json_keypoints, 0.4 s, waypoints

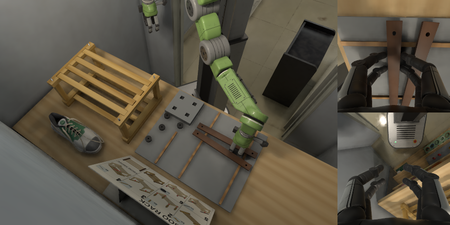R 221 -155 145, 0 0 -100, 0 100 0, 42, tips 18 -29 147, 18 29 147, -18 29 147, -18 -28 147. L 60 569 25, 0 0 -100, 80 60 0, 28, tips 18 22 146, 18 -22 146, -18 -22 146, -18 23 146. Base. Camera 436 849 1024, -13 -48 -87, -94 33 -4
{"right": {"points": [220.4, -155.0, 265.2, 220.7, -185.9, 145.2, 220.7, -124.0, 145.2], "thumb": [18.4, -29.1, 147.0], "index": [18.4, 28.8, 146.6], "middle": [-18.4, 28.8, 146.8], "ring": [-18.4, -28.5, 146.7]}, "left": {"points": [61.0, 568.8, 144.8, 79.8, 583.4, 24.7, 41.1, 554.3, 24.9], "thumb": [18.4, 22.1, 146.3], "index": [18.4, -22.4, 146.1], "middle": [-18.4, -22.1, 146.4], "ring": [-18.4, 22.6, 146.4]}, "base": [0.0, 0.0, 0.000]}

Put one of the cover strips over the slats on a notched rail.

{"right": {"index": [18.4, 29.6, 146.6], "middle": [-18.4, 28.6, 146.9], "ring": [-18.4, -28.1, 146.8]}, "left": {"points": [61.0, 568.8, 144.8, 71.7, 577.4, 24.8, 49.3, 560.6, 24.9], "thumb": [18.4, 5.6, 140.7], "index": [18.4, 0.6, 137.4], "middle": [-18.4, 1.5, 136.8], "ring": [-18.4, -1.7, 136.8]}, "base": [0.0, 0.1, -0.001]}
